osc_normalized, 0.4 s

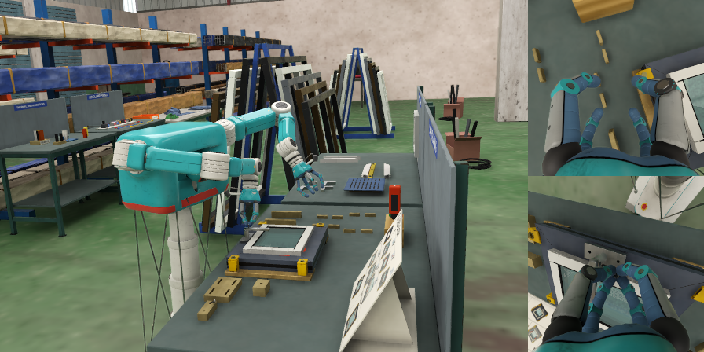R 308 43 111, 9 -31 -95, 30 91 -27, 5, tips 0 -9 123, 9 0 122, 0 10 123, -9 0 123. L 442 340 177, 58 0 -82, 58 -70 41, 60, tips 0 37 123, 36 0 123, 0 -37 123, -37 0 123. Base. Camera 1369 -1470 712, -53 82 -22, 84 53 -5

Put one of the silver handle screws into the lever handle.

[0.004, -0.020, -0.073, 0.000, 0.000, 0.000, 1.00, 0.000, 0.000, 0.000, 0.000, 0.000, 0.000, 0.000, 0.000, 0.000, 0.001, 0.000, 0.006, 0.000, 0.000, 0.000, 0.000, 0.000, 0.000, 0.04, 0.000, 0.000, 0.000, 0.000, 0.000, 0.000, 0.000, 0.000, 0.000, 0.000, 0.000, 0.000, 0.000, 0.000, 0.000]
